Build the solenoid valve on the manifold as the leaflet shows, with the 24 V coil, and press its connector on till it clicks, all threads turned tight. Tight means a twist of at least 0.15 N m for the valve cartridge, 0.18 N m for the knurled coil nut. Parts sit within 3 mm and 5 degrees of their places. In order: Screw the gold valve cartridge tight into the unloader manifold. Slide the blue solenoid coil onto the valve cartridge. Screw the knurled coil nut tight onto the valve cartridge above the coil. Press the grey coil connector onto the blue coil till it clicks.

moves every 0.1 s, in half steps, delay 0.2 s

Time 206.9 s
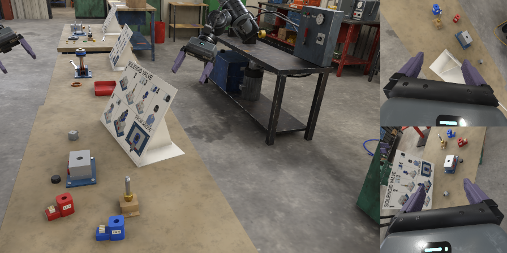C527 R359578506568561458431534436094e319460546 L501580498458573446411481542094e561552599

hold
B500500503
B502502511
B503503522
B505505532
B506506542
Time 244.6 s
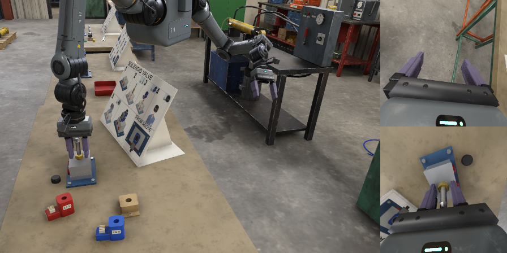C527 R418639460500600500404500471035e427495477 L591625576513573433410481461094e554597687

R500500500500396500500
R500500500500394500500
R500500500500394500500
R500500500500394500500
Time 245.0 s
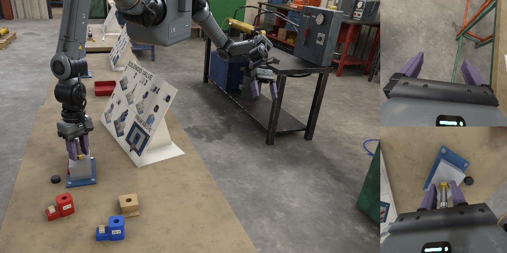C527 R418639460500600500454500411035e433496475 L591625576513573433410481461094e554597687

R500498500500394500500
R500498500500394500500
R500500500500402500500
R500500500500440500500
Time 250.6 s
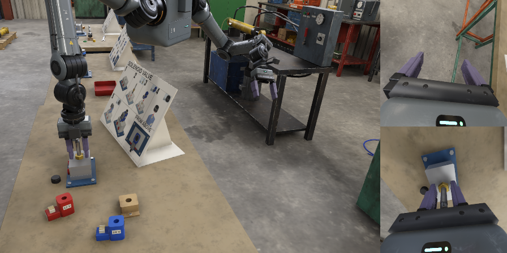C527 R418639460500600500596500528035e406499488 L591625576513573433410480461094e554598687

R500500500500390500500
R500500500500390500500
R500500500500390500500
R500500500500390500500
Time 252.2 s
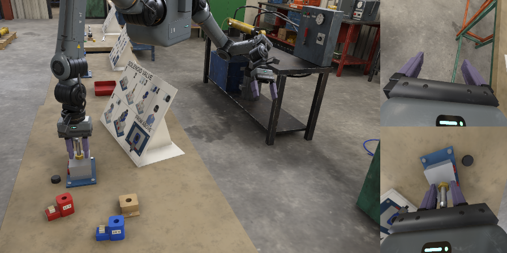C527 R418639460500600500405500469035e427495477 L591625576513573433410481461094e554598687

R500500500500390500500
R500500500500416500500
R500500500500460500500
hold
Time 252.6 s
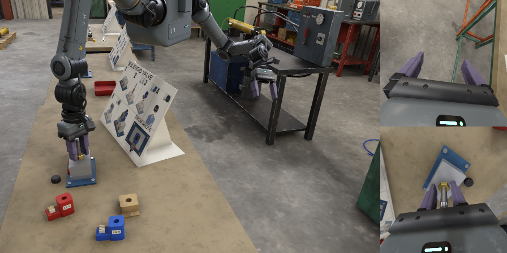C527 R418639460500600500459500409035e433496475 L591625576513573433410481461094e554598687

hold
R500500500500500500465
hold
hold
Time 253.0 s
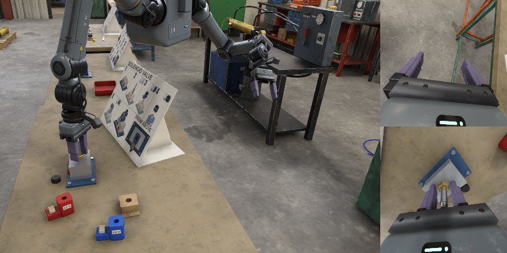C527 R418639460500600500476500403035e434496474 L591625576513573433410480461094e554598687

hold
hold
hold
R500500502500526500500
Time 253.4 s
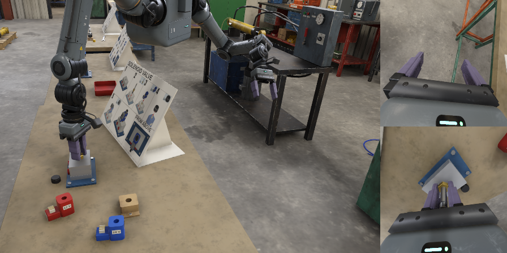C527 R418639460500600500476500403023e434496474 L591625576513573433410480461094e554598687

R500500502500570500500
R500500502500600500500
R500500500500610498500
R500500500500610498500
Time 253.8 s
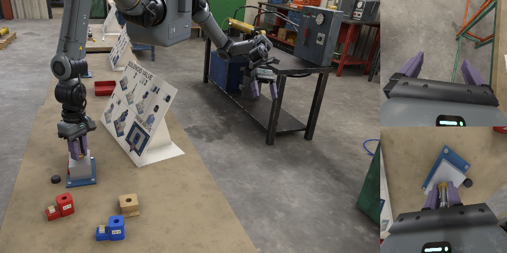C527 R418639460500600500445500417023e433496475 L591625576513573433410480461094e554598687

R500500500500610500500
R500500500500610500500
R500500500500610500500
R500500500500610500500
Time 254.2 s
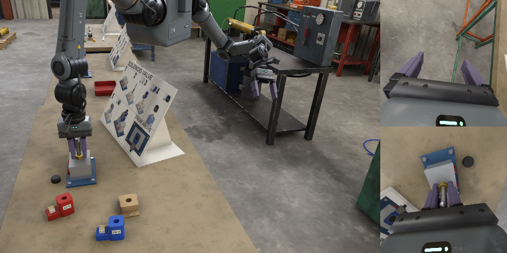C527 R418639460500600500401500486023e427495477 L591625576513573433410480461094e554598687

R498500500500610500500
R498500500500610500500
R498500500500610500500
R498500500500610500500
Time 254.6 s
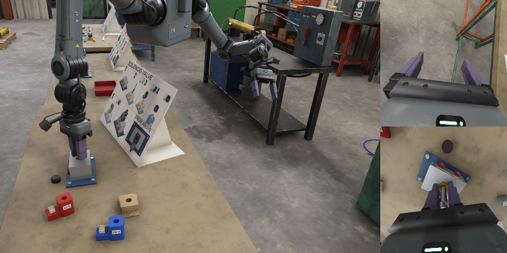C527 R418639460500600500423500564023e421496479 L591624576513573433410480461094e554598687

R498500500500610500500
R498500500500610500500e467506516
R498500500500610500500
R499500502500610500500
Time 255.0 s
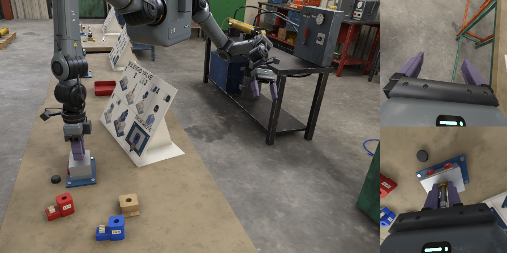C527 R418639460500600500496500600023e416496482 L591624576513573433410480461094e554598687

R499500502500610500500
R499500502500602500500
R499500502500584500500
R499500502500568500500
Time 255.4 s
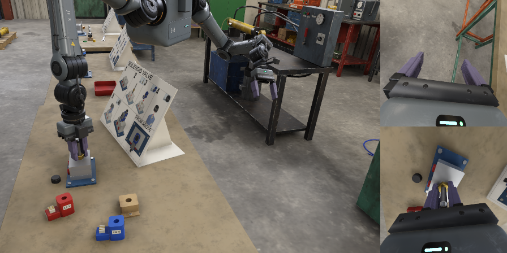C527 R418639460500600500571500571023e409498485 L591625576513573433410480461094e554597687

R499500502500554500500
R499500502500536500500
hold
R500500500500508500500
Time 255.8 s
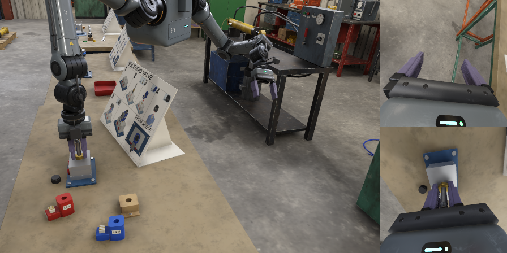C527 R418639460500600500593500536024e406499487 L591625576513573433410480461094e554597687

hold
hold
R500500500500504500512
hold
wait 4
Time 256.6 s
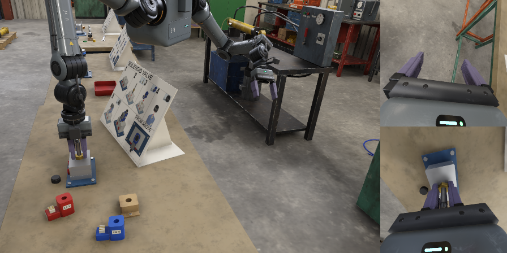C527 R418639460500600500595500530025e406499487 L591625576513573433410481461094e554597687

hold
hold
R500498500
R500494500
R500484500
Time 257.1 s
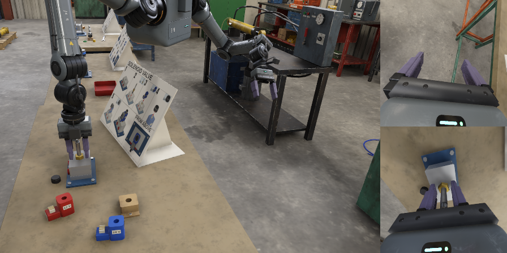C527 R418639460500600500596500528037e406500487 L591625576513573433410480461094e554597687

R500472500
R500454500
R501440498500498500500
R504440491498490500500
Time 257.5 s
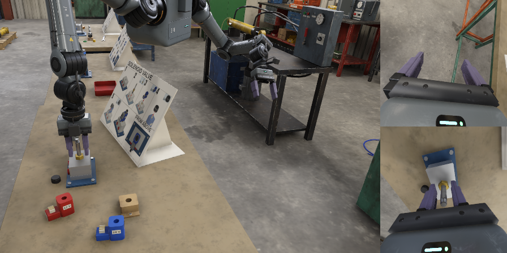C527 R418637460500600500596500528037e405497489 L591625576513573433410481461094e554597687

R512448483496478499515
R524462463490456500500
R534478446484434502500
R542492434481418505500
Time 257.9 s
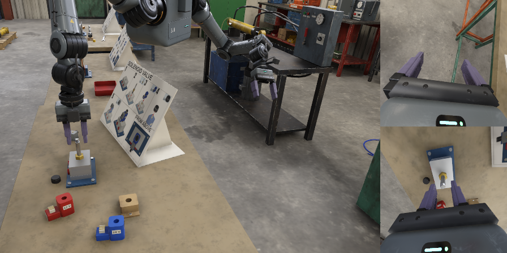C527 R419623458500600498593500536037e406488496 L591625576513573433410480461094e554597687

R546498427477410508500
R550500424476408510500
R550502424475408514500
R548502427474410519500
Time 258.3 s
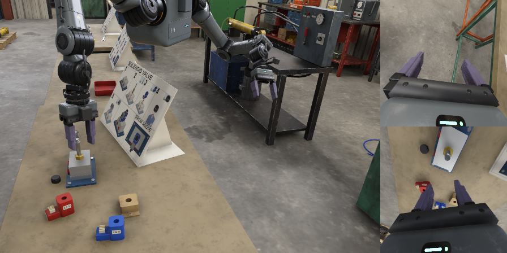C527 R428620445502599484558511581052e411487492 L591625576513573433410481461094e554597687

R548502427473410523500
R550504426474412527500
R550506424473414531500
R548508425471414534500
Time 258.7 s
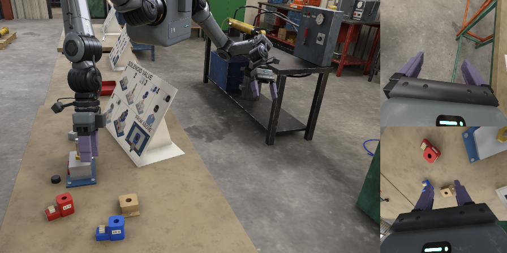C527 R439621428506595468490532594052e417490486 L591625576513573433410481461094e554597687

R548510427470416536500
R547514429469418540500
R547518429470420544500
R543522432470424546500
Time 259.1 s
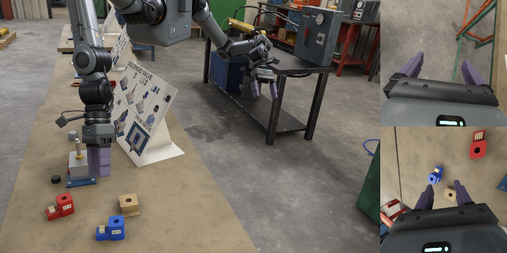C527 R450622412509588453429538559052e423496478 L591625576513573433410481461094e554597687

R541526439470430546500
R530524454476446539500e521544476
R521520468482462529500
R510510483489480515500
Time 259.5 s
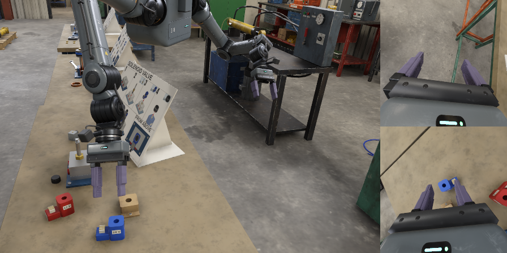C527 R460627397511579440401515501052e429507471 L591625576513573433410481461094e554597687

R504504493495492505500
R501500498
hold
hold
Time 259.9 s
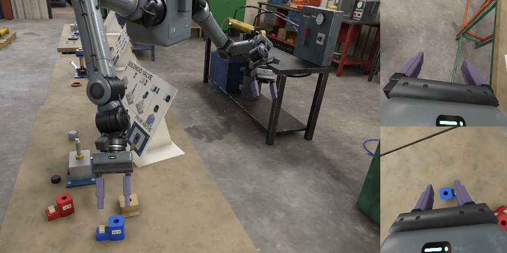C527 R463630392512575435402500482052e431512469 L591625576513573433410481461094e554597687

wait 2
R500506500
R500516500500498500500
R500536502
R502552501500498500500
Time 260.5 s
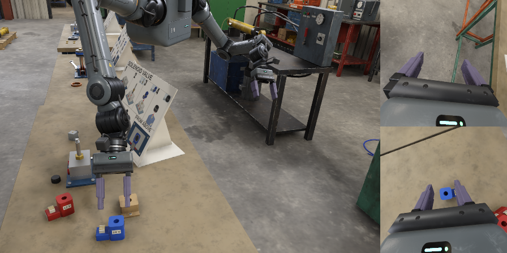C527 R463630392512575435402500482052e431512469 L591625576513573433410480461094e554597687

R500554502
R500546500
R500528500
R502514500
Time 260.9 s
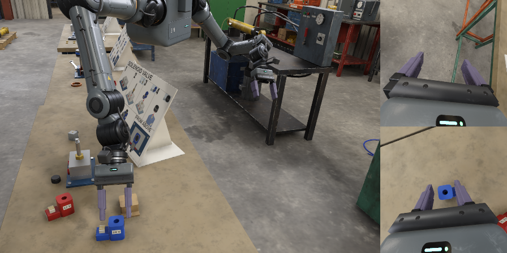C527 R463640393513575435402500480052e429521467 L591625576513573433410481461094e554597687

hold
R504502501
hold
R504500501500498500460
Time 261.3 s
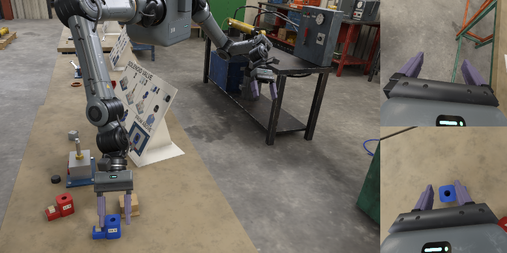C527 R462644392513575435402500481052e428526467 L590625576513573433410480461094e554597687

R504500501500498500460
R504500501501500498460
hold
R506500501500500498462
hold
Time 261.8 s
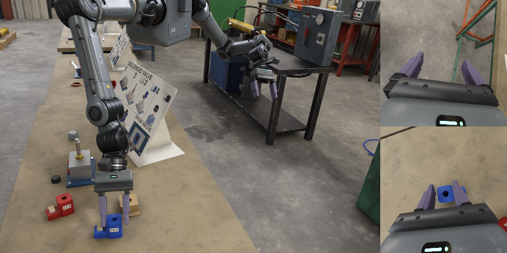C527 R462644392513575435402499480038e428525467 L590625576513573433410480461094e554597687

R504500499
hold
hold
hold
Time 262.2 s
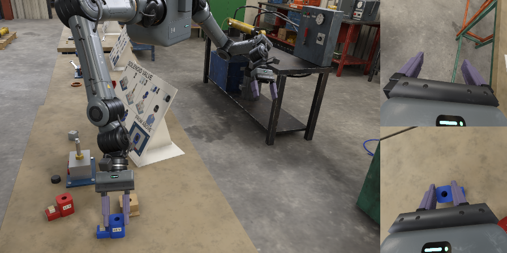C527 R463644393513575435402500480038e428526467 L591625576513573433410481461094e554597687

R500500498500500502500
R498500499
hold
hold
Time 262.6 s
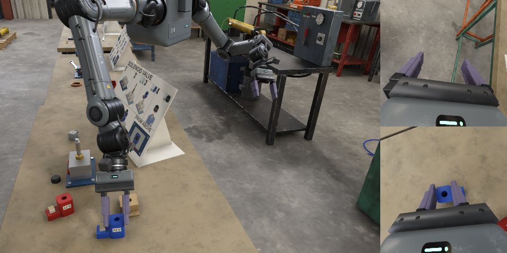C527 R463644392513575435402500480038e428526467 L591625576513573433410481461094e554597687

hold
R498498500
R498492500
R497474505
R492450510500498500500
R483426523
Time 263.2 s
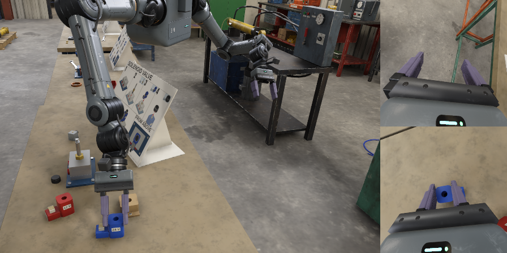C527 R462644393513575435402500480038e429525467 L591625576513573433410481461094e554597687

R472412538500496500500
R462412556500496500500
R451420571500496500500
R442436584500496500500
